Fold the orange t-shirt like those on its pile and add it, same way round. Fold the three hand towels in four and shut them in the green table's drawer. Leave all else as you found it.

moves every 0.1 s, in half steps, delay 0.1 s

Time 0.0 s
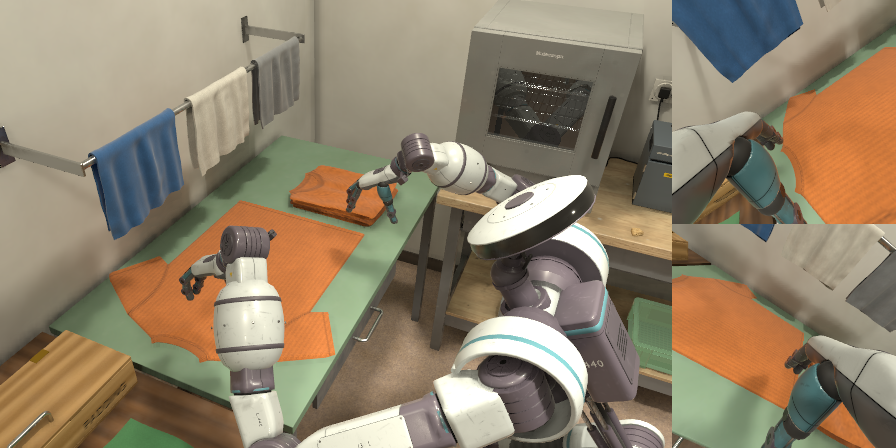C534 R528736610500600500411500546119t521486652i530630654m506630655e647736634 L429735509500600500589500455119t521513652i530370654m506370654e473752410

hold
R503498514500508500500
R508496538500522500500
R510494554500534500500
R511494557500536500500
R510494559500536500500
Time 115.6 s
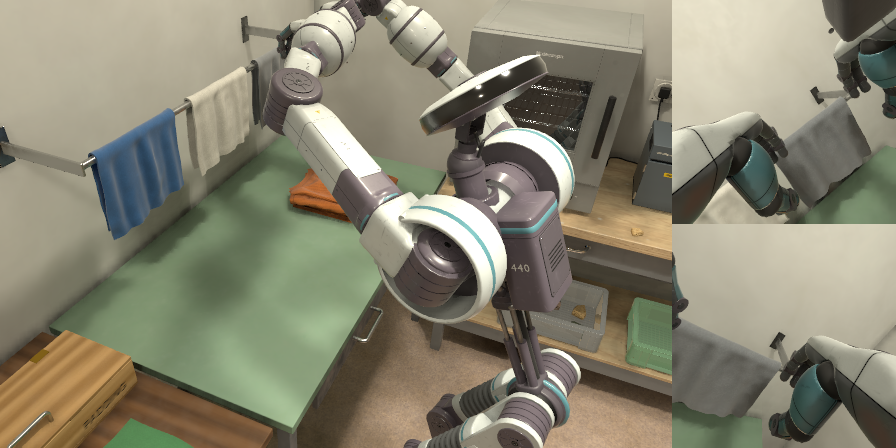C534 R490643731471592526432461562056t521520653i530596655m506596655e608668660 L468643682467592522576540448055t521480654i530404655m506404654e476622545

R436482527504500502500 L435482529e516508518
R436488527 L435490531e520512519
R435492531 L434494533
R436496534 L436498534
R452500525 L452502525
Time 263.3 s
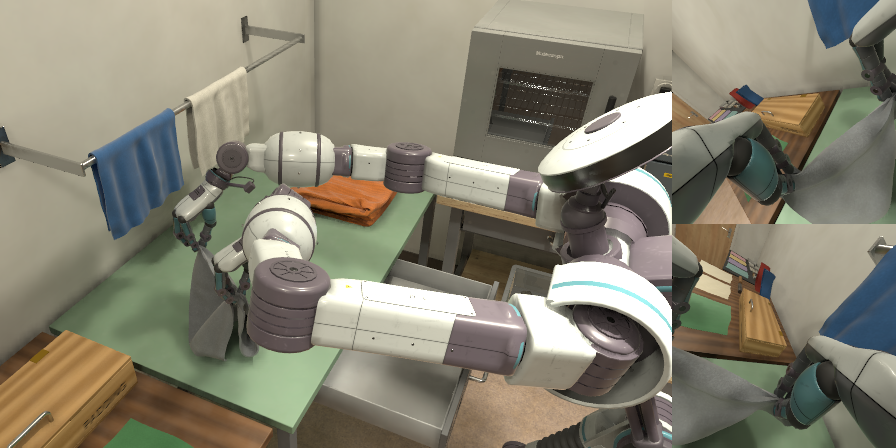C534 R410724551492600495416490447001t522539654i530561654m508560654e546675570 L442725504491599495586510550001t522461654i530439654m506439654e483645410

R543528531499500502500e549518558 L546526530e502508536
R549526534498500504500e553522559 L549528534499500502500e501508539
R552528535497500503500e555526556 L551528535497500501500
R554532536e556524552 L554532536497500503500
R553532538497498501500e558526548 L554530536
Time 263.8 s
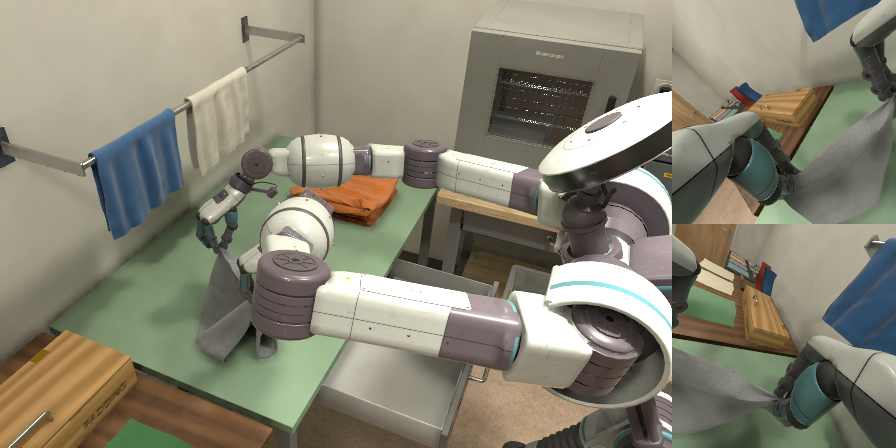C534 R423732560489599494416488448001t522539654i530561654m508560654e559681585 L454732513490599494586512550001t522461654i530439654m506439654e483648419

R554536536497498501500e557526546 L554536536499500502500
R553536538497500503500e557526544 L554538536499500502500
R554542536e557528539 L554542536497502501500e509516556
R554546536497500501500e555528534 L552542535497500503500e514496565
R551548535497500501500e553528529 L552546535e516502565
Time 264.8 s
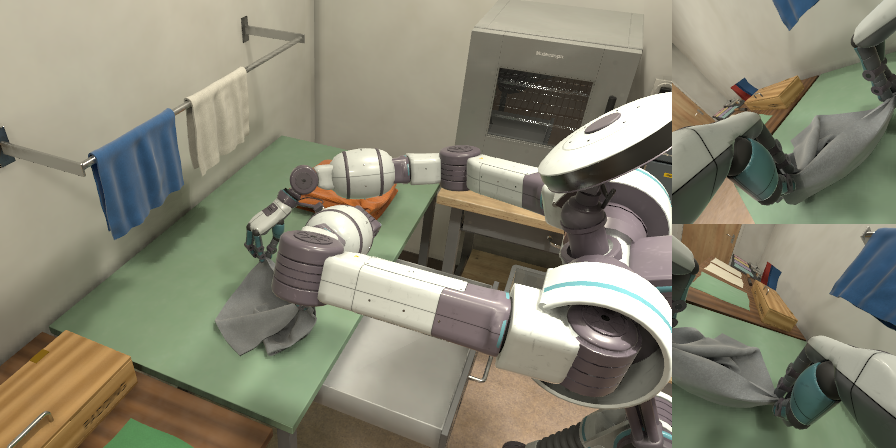C534 R450754578485598491416483448001t522539654i530561654m508560654e588694605 L482755531485599491585517550001t522461654i530439654m506439654e488658448

R542542529497500501500 L540542528498500504500
R539542525 L541540526t503466488
R536538524497500501500 L536538524
R532536522 L533536520499500502500
R528534521499500502500 L529532519e518520534
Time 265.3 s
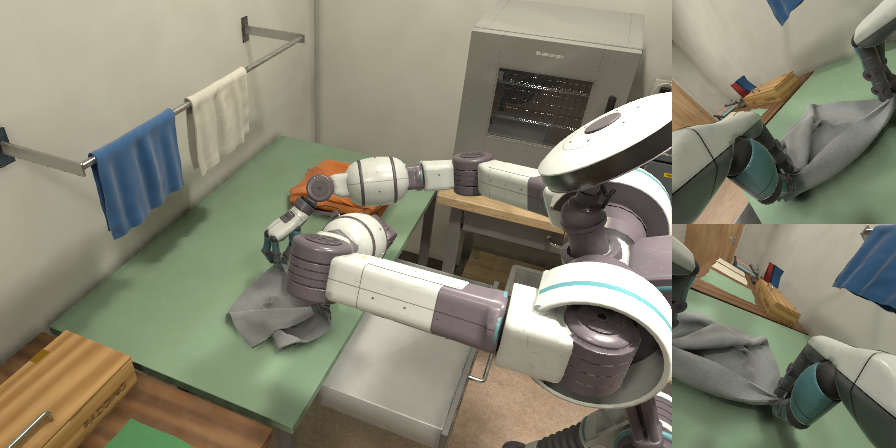C534 R460765585484598490417480448001t522539654i530561654m508560654e599700608 L492765538484598490585519549001t523460654i530439655m506439654e493668459

R525530517 L527530518
R525526517 L523526516
R521522513 L521522513499502502500
R510514507 L512512507
L504506502500500500500
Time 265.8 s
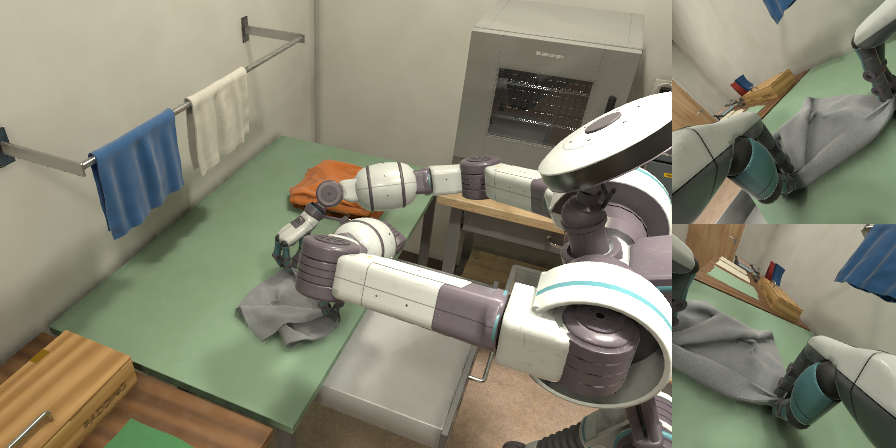C534 R466772589483598489417480448001t522539654i530561654m508560654e606704610 L498772543482598490585521549001t523460654i530439655m506439654e497673466

Lt502467487
hold
R500500500
hold
R500500500499500502500
R500500500 L502502501t501476492i499511495m500503497
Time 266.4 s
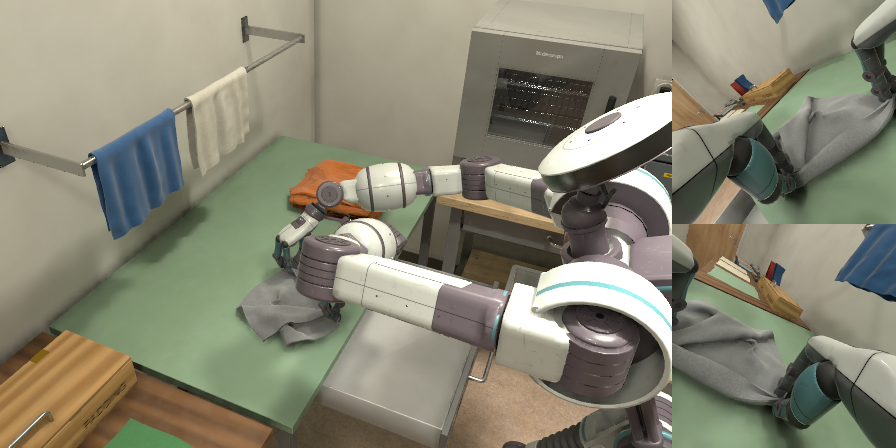C534 R466773589483598489417480448001t522539654i530561654m508560654e606705610 L498772542482598490585520549001t523460654i530439655m506439654e497674467

L504502502501500498500t500492497i499493500m500489499
L505502504t499504499i499482500m500486500
L507502505501500498500t499507500i499481500m500484500
L510502507501500498500t499510501i499484499m500485501
L514500508501500498500t499506500i500493499m500492500
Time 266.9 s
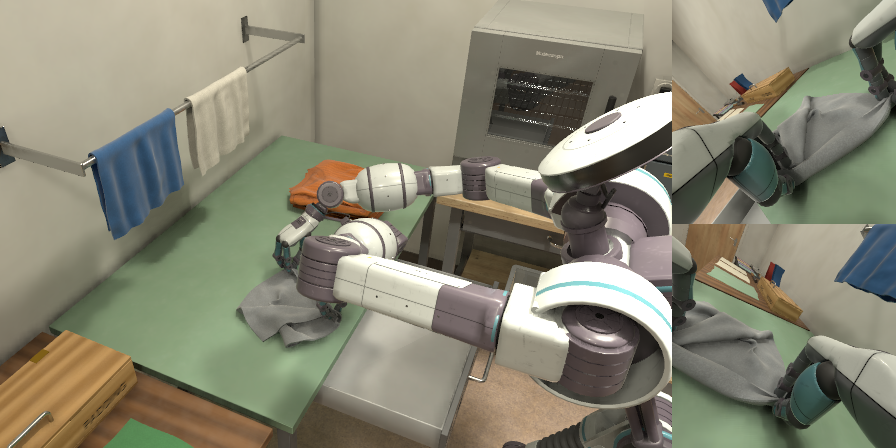C534 R466773589482598489417479448001t522539654i530561654m508560654e606705610 L500773543483598490585519549018t522462653i530423655m506425654e497675467

L518498510501500498500t500501500i500499500m500498500
L519498510503500497500i500502500e502516501
L519496510t500497500i500499500m500499500e502524496
L518496510501500498500t500493499i500501500m500501500e503524499
L513484510501500498500t501490498i500503499m500502499
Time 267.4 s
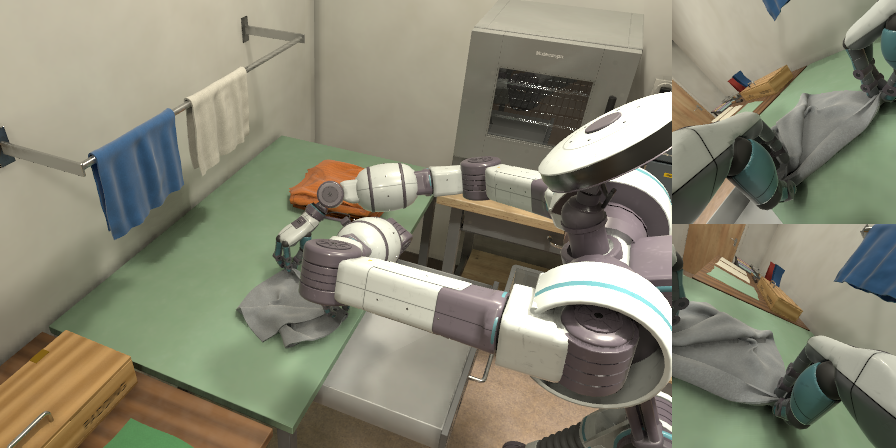C534 R467773589482598489417479448001t522539654i530561654m508560654e606705610 L504773545485599492585517549029t521466653i530417654m506418654e498678468

L510478507t501490498i500505499m500503499
L500464500501500498500t500505501i500501500m500500501e494464498
L488460493m500499501e489456489
L472468488502500496500e483466473
L461484484504500491500e477484458
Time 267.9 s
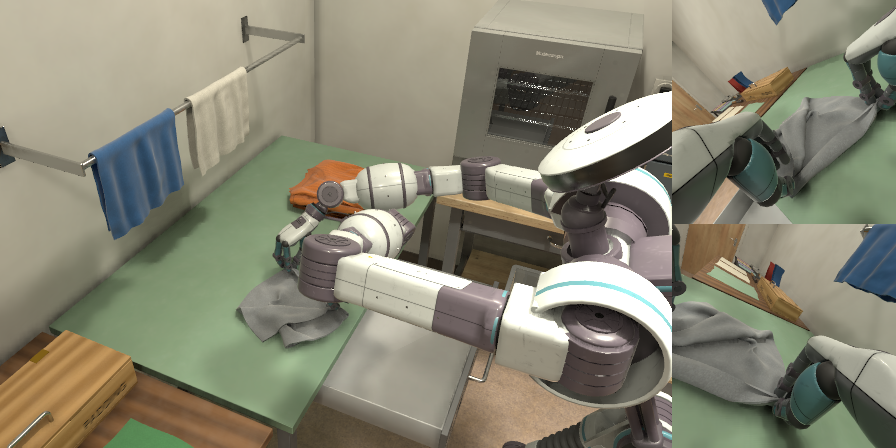C534 R466772590482598489417479448001t522539654i530561654m508560654e606705610 L505765547486599492586515549023t522462653i530419654m506418655e497673467

L442488478508502486500e466486436
L427486471510502481500t500501500e461484418
L420486468511502479500e461486412
L417488469513502479500e467490414
L419498472512502481500e473500419
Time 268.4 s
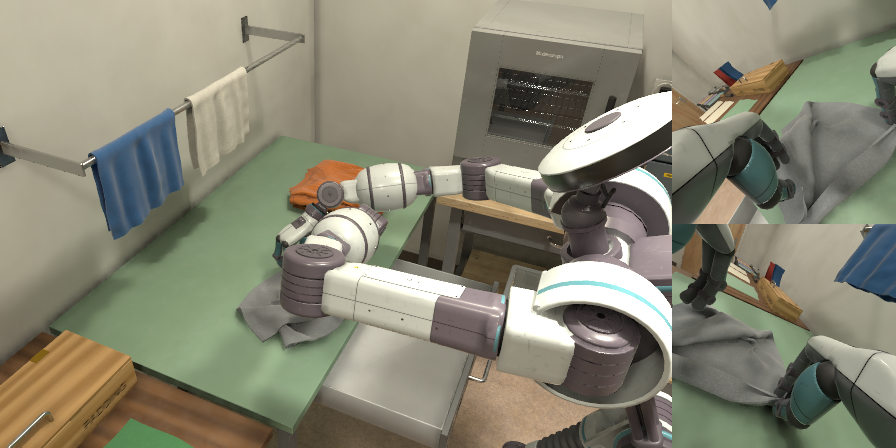C534 R466772589482598489417479448001t522539654i530561654m508560654e606705610 L490761541500600499587500549027t521466653i530419654m506418654e489669450

L418504474512500483500e480504430
L417514476509502484500e485520437
L419518476509502484500e488532441
L428522480510502487500e492528451
L442530482509500489500
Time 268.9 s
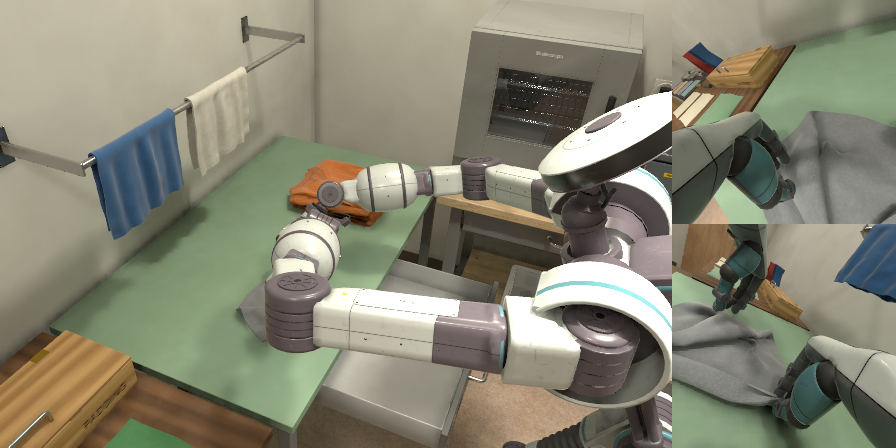C534 R467773589482598489417479448001t522539654i530561654m508560654e606705610 L471762535515599507587484547027t521466653i530419654m506418654e484672432

L460536487505500493500
L478542491
L489538495
L495532496
L497522497
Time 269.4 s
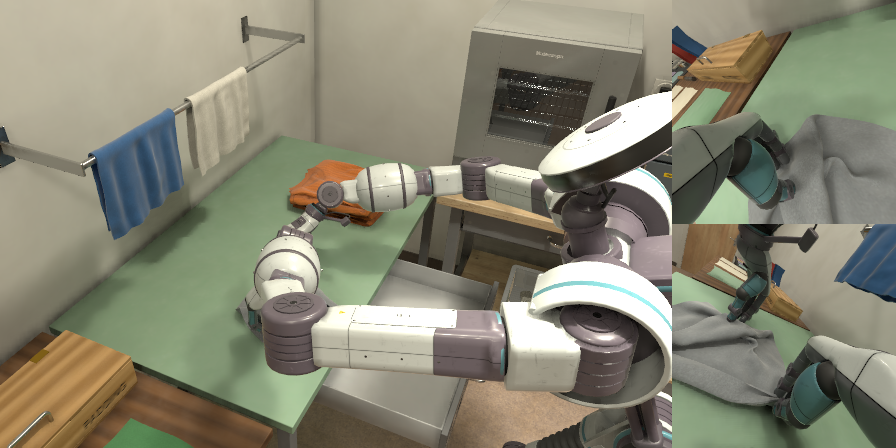C534 R466773589482598489417479448001t522539654i530561654m508560654e606705609 L459771531522597511586475545027t521466653i530419654m506418654e484679428

L496516498
L498512499
hold
L500506500t501498500i500499501
hold
Li501498501
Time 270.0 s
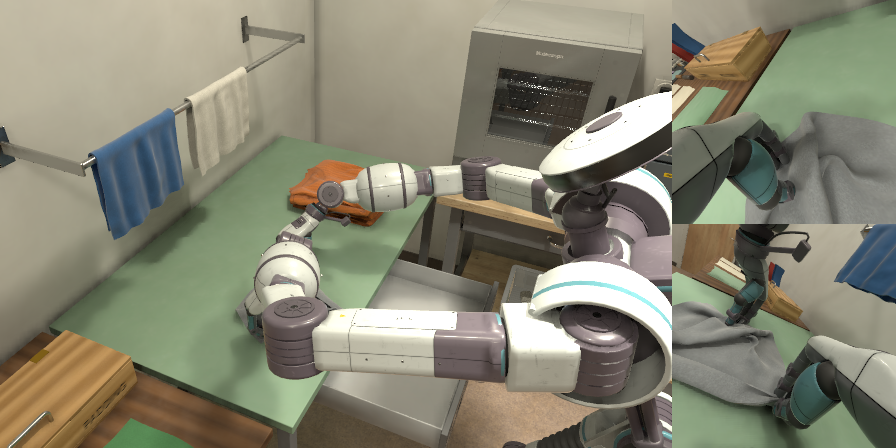C534 R467772589482598489417479448001t522539654i530561654m508560654e606705609 L459775530522597512586475545028t521467653i529419654m506418654e484681427

Lt502498500
Lt502497500
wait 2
L496506498i500497501
L491508496m499499501e499496502
L482508492i500497500
L474506489
L466508483t502497499i500496500
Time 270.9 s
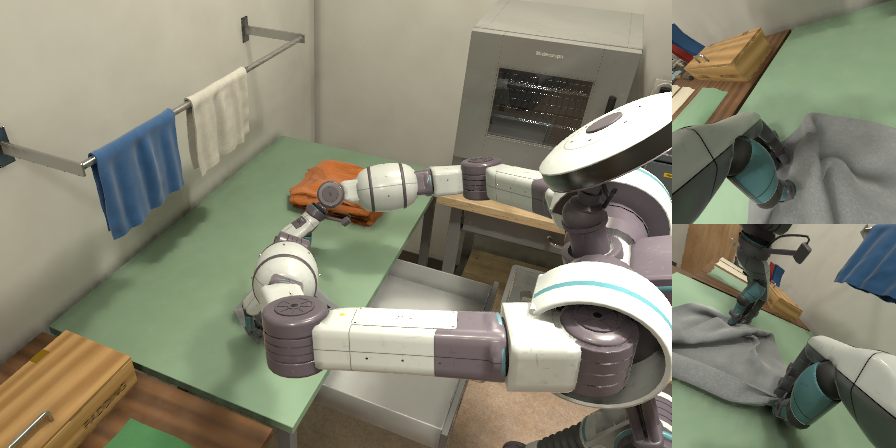C534 R467772589482598489417479448001t522539654i530561654m508560654e606705610 L457775530522597512586475545027t521467654i530419655m505418655e484680427

L460508481
L455506479t501496499m500498500
L449506476i500497501
L446508475m501498500e498496488
L446508475t500497499
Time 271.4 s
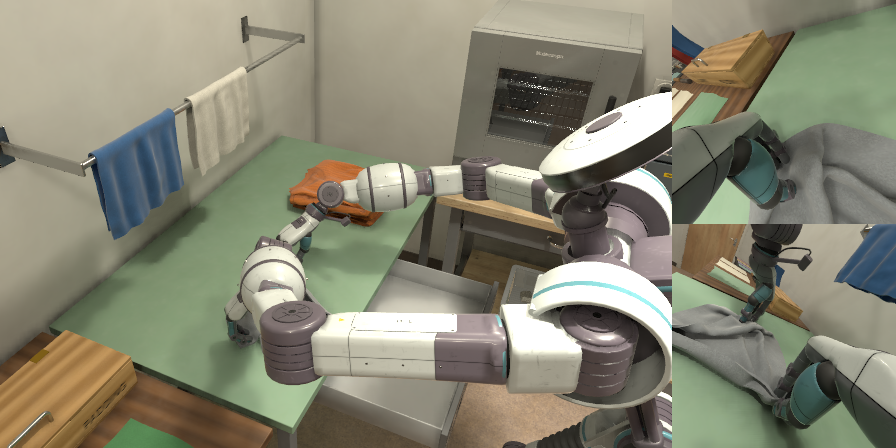C534 R467772589482598489417479448001t522539654i530561654m508560654e606705610 L445775524522597512586475545028t523466653i530418654m505418654e484680424

L446506475t499497499
L448508474i500497501
L447508475t499497500
L451506477
L455506479t500500501
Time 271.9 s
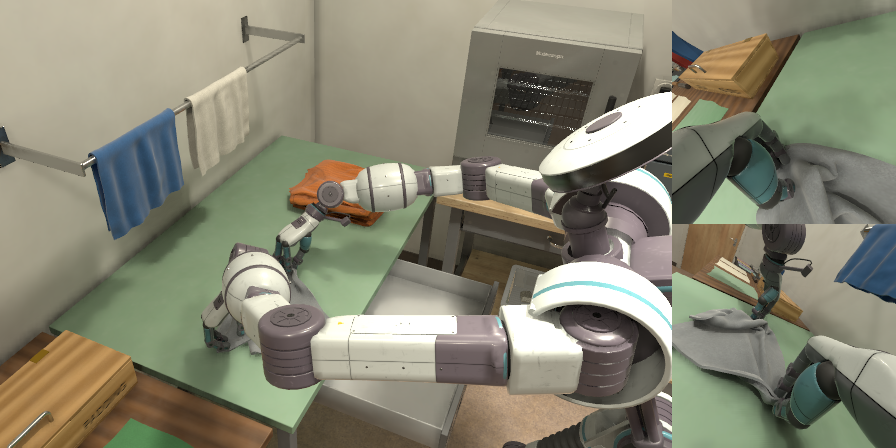C534 R467772589482598489417479448001t522539654i530561654m508560654e606705610 L431775518522597511586475545024t522463653i530420654m506418654e483680422

L460506481t500502500i500495501e499498497
L466506483t500503500m499499501e500498500
L473506486i500494501
L482506490
hold
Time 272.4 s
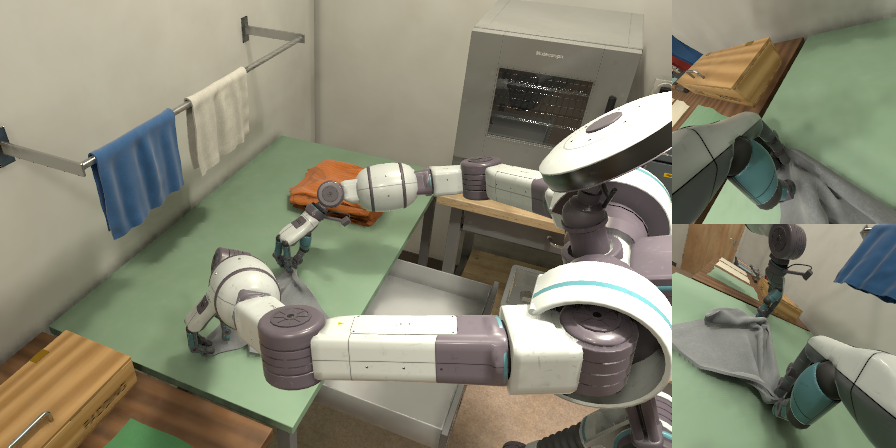C534 R466772589482598489417479448001t522539654i530561654m508560654e606705610 L423775514522597511586475545027t521466653i530419654m506418654e483680421

Li500494501m500498501
Li500493502
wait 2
L499504497m500497501
L498494499t500504500i501489501m500493501
L500480500i501488501m500492501
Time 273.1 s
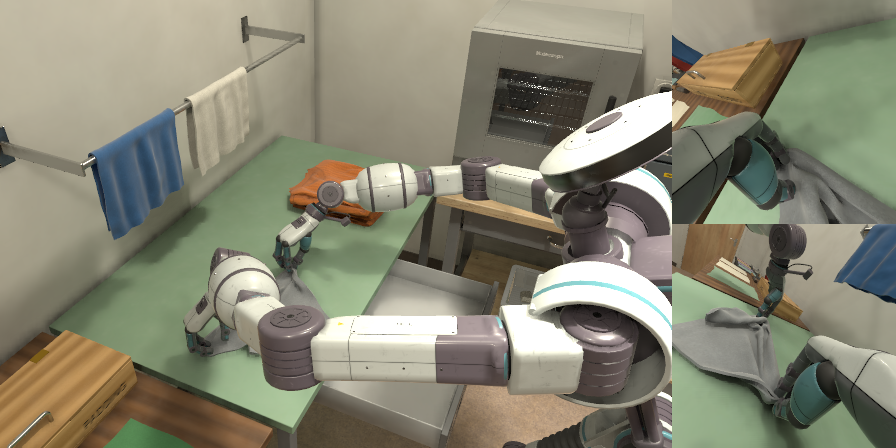C534 R467772589482598489417479448001t522539654i530561654m508560654e606705609 L422775514521597511586476545028t521466653i530418655m506417655e483680421

L512462503499500502500i501490500m500494500
L527450507498500504500i500498499m500500499e495466491
L552446516497500507500i499505499m500503499e494462498
L573452522494500508500i499506499e497464503
L584460527493500510500i500505500
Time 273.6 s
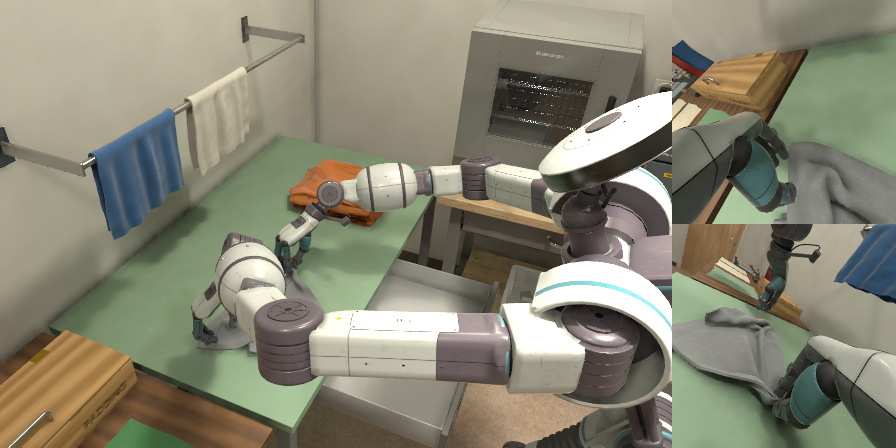C534 R466772589482598489417479448001t522539654i530561654m508560654e606705609 L430764516517598510587480546038t521470653i530410655m506413655e482674419

L584468532492500509500
L587482535492500508500i500501500
L590498538495498507500e504494541
L590506538495498507500e506498548
L589508540492500508500e509502551
